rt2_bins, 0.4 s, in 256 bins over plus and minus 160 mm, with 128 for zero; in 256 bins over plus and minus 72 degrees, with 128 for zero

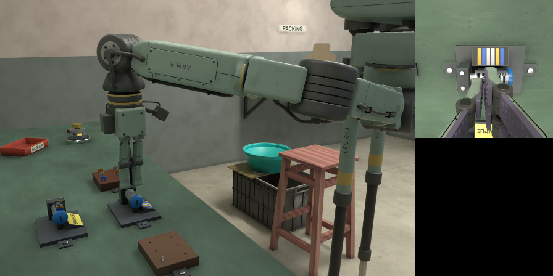R 748 -316 892, 0 0 -100, 32 95 0, 2. Camera 1151 274 1158, -71 -66 -25, -68 73 0

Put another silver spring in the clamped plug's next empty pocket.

0 128 128 122 128 127 128 255
